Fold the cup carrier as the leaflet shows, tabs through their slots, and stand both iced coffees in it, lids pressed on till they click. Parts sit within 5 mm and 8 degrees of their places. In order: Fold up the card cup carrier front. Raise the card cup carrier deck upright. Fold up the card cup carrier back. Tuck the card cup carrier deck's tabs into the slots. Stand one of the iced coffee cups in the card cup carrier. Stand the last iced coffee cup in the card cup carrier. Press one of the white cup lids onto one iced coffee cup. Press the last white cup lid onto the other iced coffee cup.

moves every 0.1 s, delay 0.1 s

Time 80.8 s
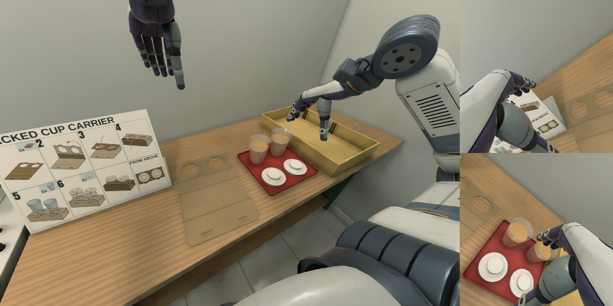C541 R555558345500600500453500588096t515488623i521606624m504606625r487607622l472604602e625562296 L470525342500600500547500412096t515512623i521394624m504394625r487393622l472396602e423502266

hold
R500499500 L500499500
R500495500e500495500 L500495500e500495500
R500490500e500490500 L500490500e500490500
R500485500e500484500 L500485500e500484500
R500481499e500481500 L500481499e500481500
R500476500e500477501 L500476500e501478500
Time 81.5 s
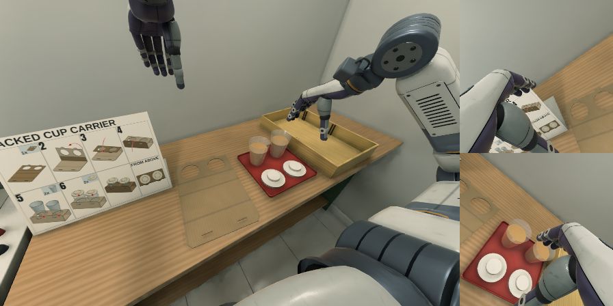C541 R555558345500600500453500588096t515488623i521606624m504606625r487607622l472604602e625561296 L470524342500600500547500412096t515512623i521394624m504394625r487393622l472396602e423500266

R500473500e499475502 L500473500e502477500
R500474500e499476502 L500474500e502477500
R500477500e500478501 L500477500e501478500
R500478500e500478500 L500478500e500478500
R500478500e500477500 L500478500e500477500
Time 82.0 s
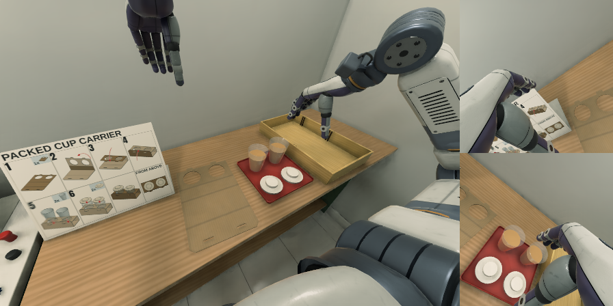C541 R555556345500600500453500588096t515488623i521606624m504606625r487607622l472604602e624560297 L470523342500600500547500412096t515512623i521394624m504394625r487393622l472396602e423500266

R500479500e500478499 L500479500e499478500
R500478500e500478500 L500478500e500478500
R500478500e500478500 L500478500e500478500
R500479500e500479500 L500479500e500478500
R500478500e500478500 L500478500e500478500
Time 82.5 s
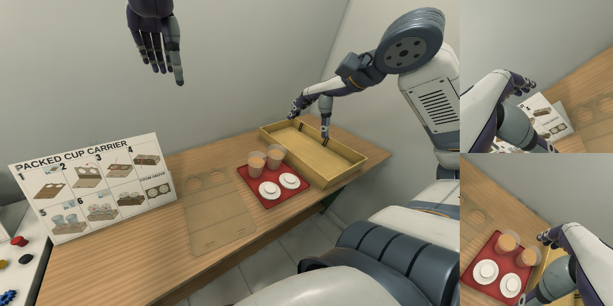C541 R555556345500600500453500588096t515488623i521606624m504606625r487607622l472604602e624560297 L470523342500600500547500412096t515512623i521394624m504394625r487393622l472396602e423500266

R500479500e500478500 L500478500e500479500
R500479500e500479500 L500479500e500479500
R500480500e500480500 L500480500e500479500
R500479500e500479500 L500479500e500479500
R500479500e500479500 L500479500e500479500
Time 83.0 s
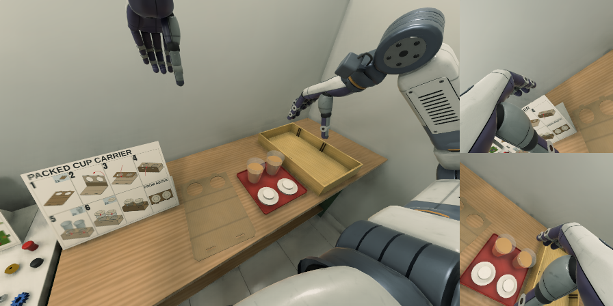C541 R555557345500600500453500588096t515488623i521606624m504606625r487607622l472604602e624560297 L470523342500600500547500412096t515512623i521394624m504394625r487393622l472396602e423500266

R500479500e500479500 L500479500e500479500
R500479500e500479500 L500479500e500479500
R500479500e500479500 L500479500e500479500
R500480500e500480500 L500480500e499479501
R500478500e500478500 L500478500e500478500
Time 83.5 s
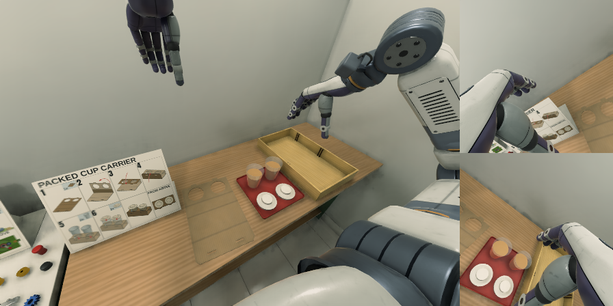C541 R555556345500600500453500588096t515488623i521606624m504606625r487607622l472604602e624560297 L470523342500600500547500412096t515512623i521394624m504394625r487393622l472396602e423500266

R500478500e500478500 L500478500e500478500
R500478500e500478500 L500478500e500478500
R500481500e501479498 L500481500e499479501
R500485500e501482497 L500485500e497480501
R500491500e501488498 L500491500e498486501
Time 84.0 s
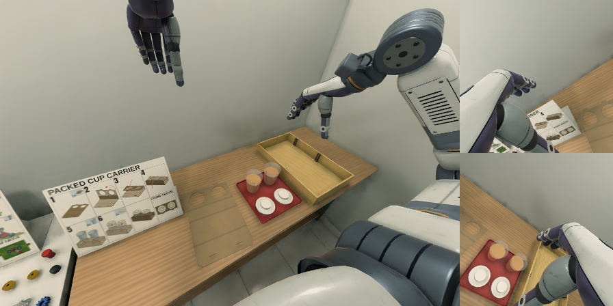C541 R555557345500600500453500588096t515488623i521606624m504606625r487607622l472604602e625561297 L470524342500600500547500412096t515512623i521394624m504394625r487393622l472396602e423500266

R500495500
L500499501
L500499501
hold
hold
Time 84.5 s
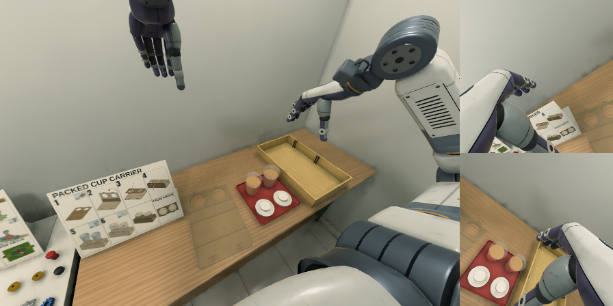C541 R555559345500600500453500588096t515488623i521606624m504606625r487607622l472604602e625562296 L470525342500600500547500412096t515512623i521394624m504394625r487393622l472396602e423502266

hold
B500503500
B500512500
B500526500
B500540500
B500552500
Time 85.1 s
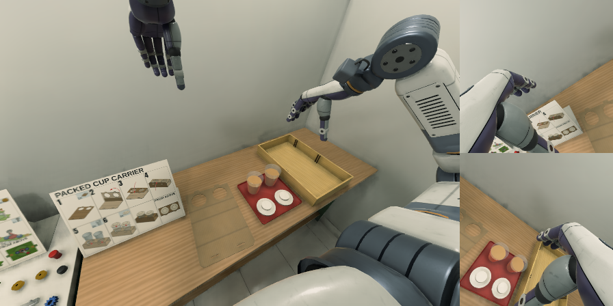C541 R555559345499600500453500588096t515488623i521606624m504606625r487607622l472604602e620562294 L470525342499600500547500412096t515512623i521394624m504394625r487393622l472396602e418502264

B500560499
B500564499
B500563499
B500558500
B500550500
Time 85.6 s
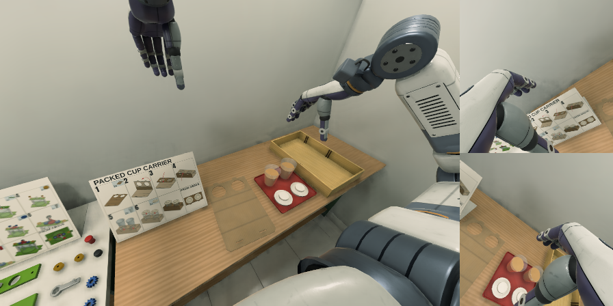C541 R555558345500600500453500588096t515488623i521606624m504606625r487607622l472604602e623562296 L470525342500600500547500412096t515512623i521394624m504394625r487393622l472396602e421502265

B500538500
B500525500
B500510500
hold
hold
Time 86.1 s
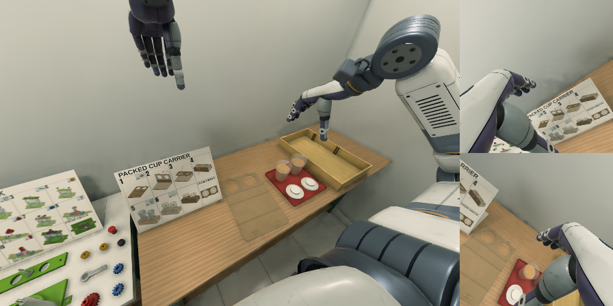C541 R555558345500600501453500588096t515488623i521606624m504606625r487607622l472604602e627562297 L470525342501600500547500412096t515512623i521394624m504394625r487393622l472396602e424502267

hold
hold
hold
hold
hold
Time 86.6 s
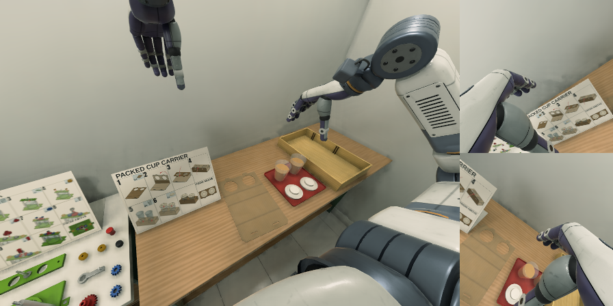C541 R555558345500600500453500588096t515488623i521606624m504606625r487607622l472604602e625562296 L470525342500600500547500412096t515512623i521394624m504394625r487393622l472396602e423502266

hold
hold
hold
hold
Lt517491502i501493497m500497500
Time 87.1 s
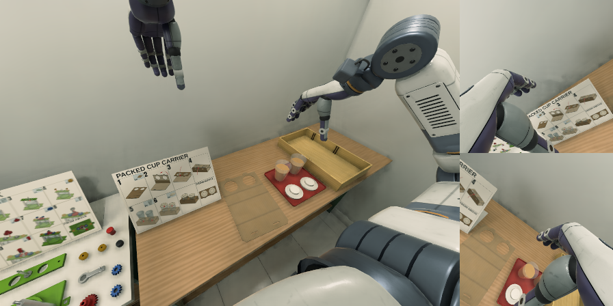C541 R555559345500600500453500588096t515488623i521606624m504606625r487607622l472604602e624562296 L470525342500600500547500412096t515512623i521394624m504394625r487393622l472396602e422502266

Lt548461497i502480490m500484497r499492498l499498499
Lt558431479i504471482m500471491r498479491l496494496
Lt536413459i505470476m500463482r497474486l492488490
Lt497423456m500471481r496474481l491486488
Lt480453472l492487487
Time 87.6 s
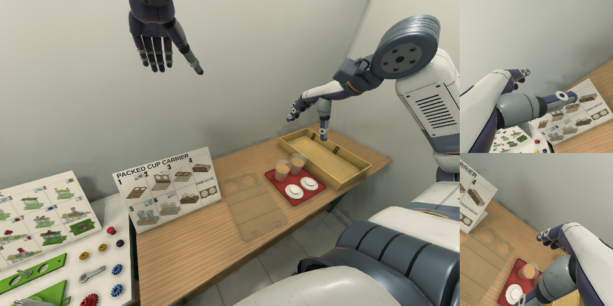C541 R555558345500600500453500588096t515488623i521606624m504606625r487607622l472604602e625562296 L470525342500600500547500412056t581430594i526363604m504357612r485369610l466388597e422502266

Lm501494493r498491491
Lt489493498r499496496
Lt494497499m500499499
Ri499500500m500493500r500499500 Lt496498499l500499499
Ri497500500m500467494r500480501l501492504
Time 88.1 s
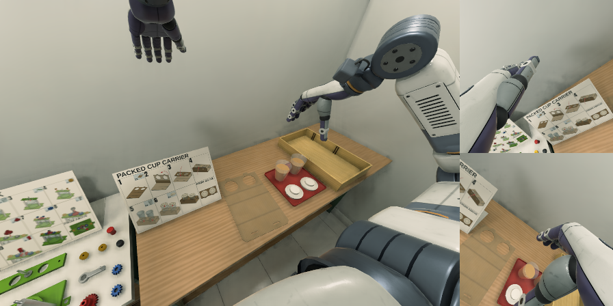C541 R555558345500600500453500588096t515488623i521606624m504606625r487607622l472604602e625562296 L470525342500600500547500412029t556397575i526360601m504346602r482355598l460377586e423502266

Ri495500500m501445473r501448487l503463506 Ll500499499
Rm502451457r502438457l507439486
Ri497500500m502474462r502460448l506448460
Rr502488463l504475456
Rm500497492r501499488l501496475
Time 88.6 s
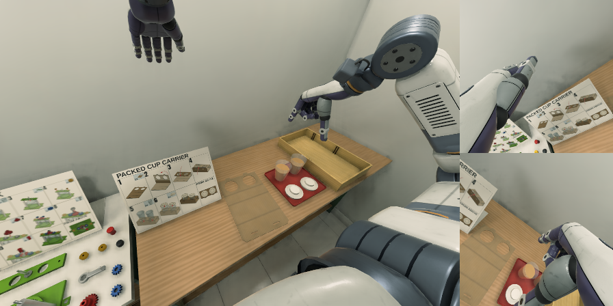C541 R555558345500600500453500588071t515488623i516605624m506544581r490540575l479539578e625562296 L470525342500600500547500412028t555396575i526360601m504347602r482355598l460377585e423502266

Rm500500494r500500498
Rm500500496r500500498l501500498
R502502502r500500498l500500498
R505507505501502500500r500500498
R511516510501504501500r500500498l500500498
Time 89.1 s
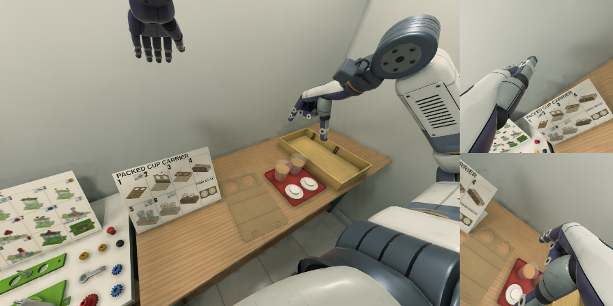C541 R556559346500600500453500588071t515488623i515605624m506543574r490540568l479538562e625563296 L470525342500600500547500412028t555396575i526360601m504347602r482355598l460377585e423502266

R516525515502506501500e502524488
R520534518502508501500l500501499e501534486
R520542520502508501500l500501499e498541485
R518551520502508501500e495546482
R512558518502507501500e490551481
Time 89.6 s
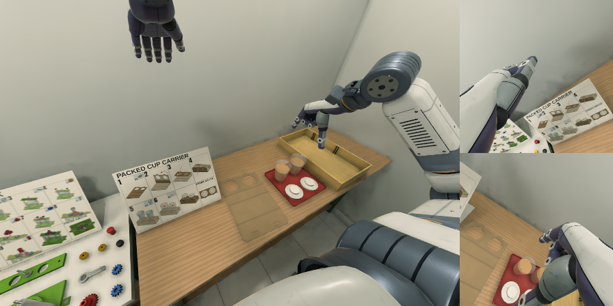C541 R564575354498600503464497593071t515488623i515605624m506543574r490540566l479539560e625580289 L470525342500600500547500412028t555396575i526360601m504347602r482355598l460377585e423502266

R504562515503505501500e485554481
R495562512e479556484
R485559509503500500500e474553486
R476554507504499500500e471549489
R470546504504497501500e470544490
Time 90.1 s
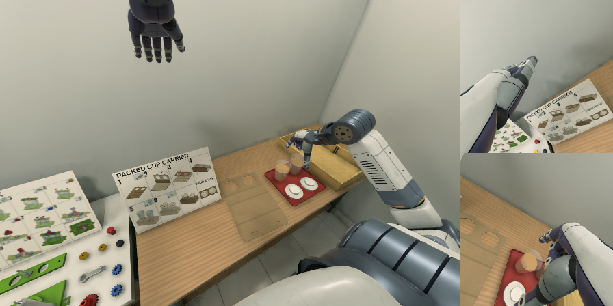C541 R562605361497600507469493595071t515488623i515605624m506543574r490540566l479539560e614606281 L470525342500600500547500412028t555396575i526360601m504347602r482355598l460377585e422502266

R467537502504496501500e471537493
R469527501504496501500e474529495
R474519500503497501500e479521497
R484511500502498501500e486513498
R492505500e493506498
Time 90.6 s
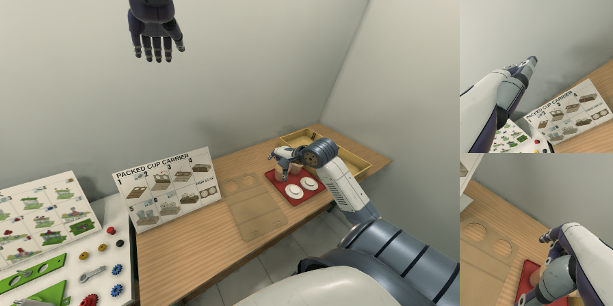C541 R548619362495599512464487592071t515488623i515605624m506543574r490540566l479539560e603619279 L470525342500600500547500412028t555396575i526360601m504347602r482355598l460377585e423502266

hold
hold
hold
R500501499t500508501i500488501 L501509500500503500500
R499503497t500512501i500484500 L502519499500506500500
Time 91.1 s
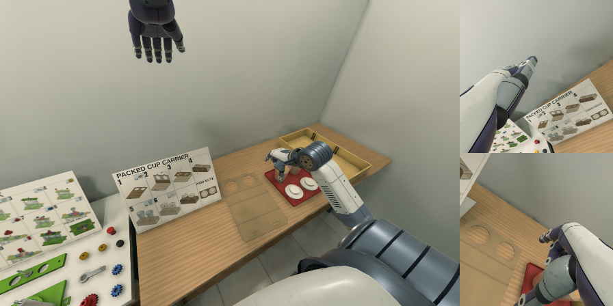C541 R547621362495599513463486592071t515488623i515604624m506543574r490540566l479539560e602620279 L470525342500600500547500412028t555396575i526360601m504347602r482355598l460377585e422502266

R497506494t500513501i500486496 L503535499500511500500
R495508492t500511497i500486484 L504547499500514500500
R493511489t500511490i501488484 L505555499500517500500e474526506
R492514487t500512483i501491489 L505557499500518499500e475527505
R491516485t501509486i501497497 L505557498500518499500
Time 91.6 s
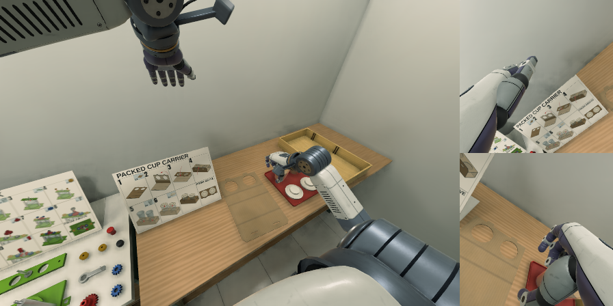C541 R545624358495599513463486592036t516510618i516577609m506543574r490540566l479539560e601622273 L472546342500600500526500403028t555396575i527360601m504347602r482355598l460377585e411513269

R491517483t500503495i500500499 L506557498500518500500
R490517483t500506499i501493498m500500498r500501499l500500499 L506557498500518500500
R490518483t500503498i500499500m500501500r500501500l500500499 L506558499500518500500e484533506
R490518483t500504498i500497499m500500499 L506558499500517500500e486533505
R490518483t500509496i501492497m500500498r500500498l500500498 L506557499500517500500e489533505
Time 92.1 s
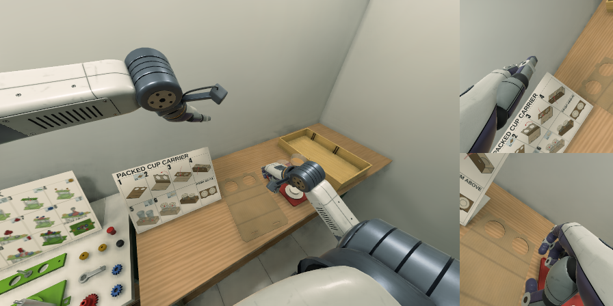C541 R540633350495599513463486592024t516519607i517573607m506544574r490540566l478539559e598625263 L475575341500600500495500400028t555396575i527360601m504347602r482355598l460377585e402529272

R491518483t500500499i500502500m500500501r500499500l500500501 L506557498500518499500e489536504
R491517483r500500501 L506557498500518499500e490536503
R490517483i499506502 L505558498500517500500e494536504
R490518483 L505558499500517500500e497536504
R490518483 L506557499500517500500e498535503
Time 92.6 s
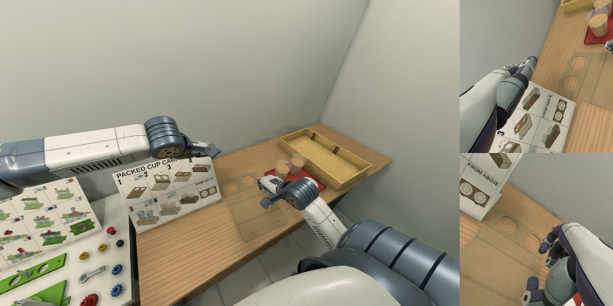C541 R535642341495599513463486592024t516520606i517574607m506544574r490540566l478539560e595627252 L478603340500600500465500406028t555396575i527360601m504347602r482355598l460377585e398547274

R491518483 L506557498500517499500e500536503
R490517483 L506557498501517500500e502535502
R491518483 L505557498501516500500e504533502
R490518483 L506558499500516500500e506532502
R490518483 L506558499500515499500e510533503
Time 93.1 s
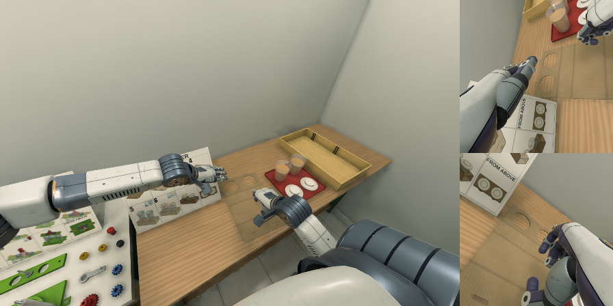C541 R530651333495599513463486592025t516519606i516574607m506544575r490540566l478539560e591628241 L481632339500600500439500421028t555396575i527360601m504347602r482355598l460377585e400564276

R490517483 L506557499500515499500e512531503
R491518483 L506557498500515500500
R491517484 L506557498501515500500
R492515485 L506557498501515500500
R493513487e496497487 L505557499501514500500
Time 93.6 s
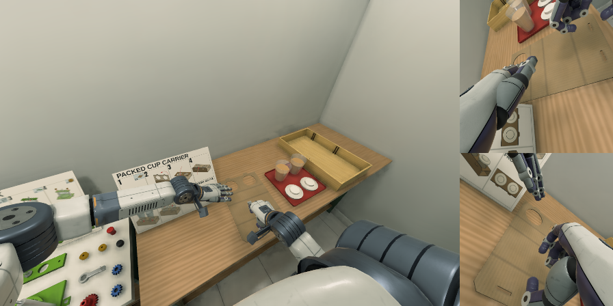C541 R526659325495599513463486592025t516519606i516574607m506544575r490540566l478539560e586627230 L484661339500600500421500439028t555396575i527360601m504347602r482355598l460376585e408581277

R494511490e500497493 L505553499500513500500
R496507494e501498496 L504542499500510500500
R498504496e500499497 L504529499501507500500
R499502498e500499498 L502514500501504500500
hold
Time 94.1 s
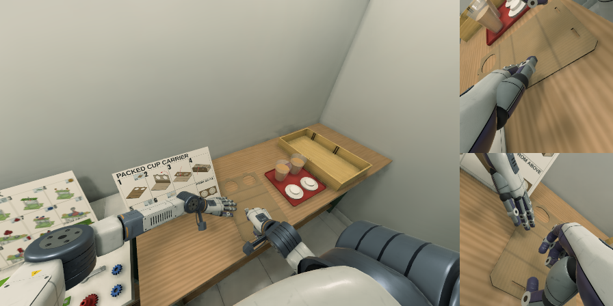C541 R523663321495599513463486592025t516519606i516574607m506544575r490540566l478539560e586626227 L486682338500600500411500454028t555396575i527360601m504347602r482355598l460377585e416596274

hold
hold
hold
hold
R501503500 L499505500
R501508500 L499511501
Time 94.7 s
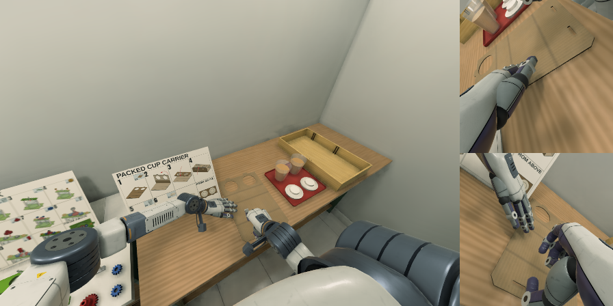C541 R523663321495599513463486592025t516519606i516574607m506544575r490540566l478539560e586626227 L486683338500600500411500455028t555396575i527360601m504347602r482355598l460376585e417597274

R502517499 L500520501
R502524499 L500525501
R502530499e501499499 L501527500
R502531500e504499503 L500525500e517522491
R503530500e506499505 L499527499i500498497m500501502r500499499e519523489
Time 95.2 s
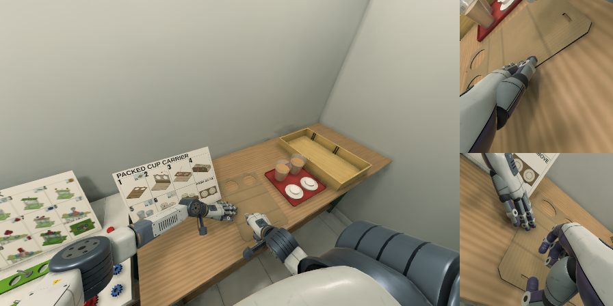C541 R524675321495599513463486592025t516519606i516574607m506544575r490540566l478539560e587625228 L486692340503600502411503455032t555396575i527357597m504343597r482354596l460376585e423606272

R503528501e503500504 L499531498r500499499e523522491
R503522502e500501502 L500531498m500505506r500501501
R502515504e498502500 L501529498i499504504m499507510r500503504
R502508504e499501500 L501526499i499505506m499508511r500505506
R502504504499501500500e500501500 Li499507508m499510513
